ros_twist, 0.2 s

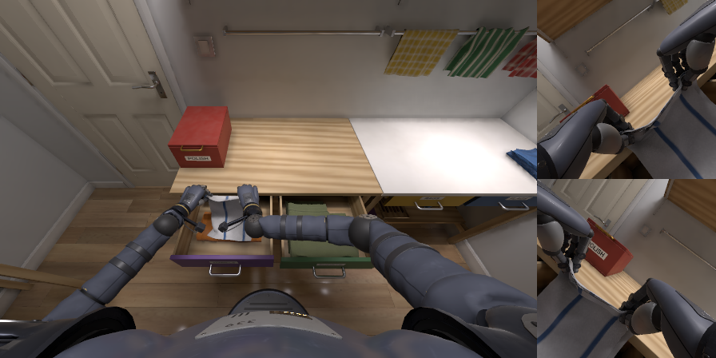R 535 106 191, 52 15 -84, 81 23 54, 0, tips 13 42 124, 22 51 126, 3 52 125, -13 47 122, -27 49 110. L 534 254 188, 51 -15 -84, -81 23 -53, 0, tips 15 -40 125, 22 -52 126, 3 -51 126, -12 -47 122, -27 -49 109. Base. Head 0 52. Camera 125 0 830, 62 0 -79, 0 -100 0

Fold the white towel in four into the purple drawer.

right_twist: {linear: {x: 0.011, y: 0.001, z: -0.027}, angular: {x: 0.00, y: 0.03, z: 0.00}}
right_gripper: {position: 0.000}
right_thumb: {thumb_x: 0.000, thumb_y: 0.000, thumb_z: 0.000}
right_index: {index_x: 0.000, index_y: 0.000, index_z: 0.000}
right_middle: {middle_x: 0.000, middle_y: 0.000, middle_z: 0.000}
right_ring: {ring_x: 0.000, ring_y: 0.000, ring_z: 0.000}
right_little: {little_x: 0.000, little_y: 0.000, little_z: 0.000}
left_twist: {linear: {x: 0.013, y: 0.000, z: -0.027}, angular: {x: 0.01, y: 0.06, z: 0.00}}
left_gripper: {position: 0.000}
left_thumb: {thumb_x: 0.000, thumb_y: 0.000, thumb_z: 0.000}
left_index: {index_x: 0.000, index_y: 0.000, index_z: 0.000}
left_middle: {middle_x: 0.000, middle_y: 0.000, middle_z: 0.000}
left_ring: {ring_x: 0.000, ring_y: 0.000, ring_z: 0.000}
left_little: {little_x: 0.000, little_y: 0.000, little_z: 0.000}
cmd_vel: {linear: {x: 0.000, y: 0.000}, angular: {z: 0.00}}
head: {pan: 0.00, tilt: 0.00}
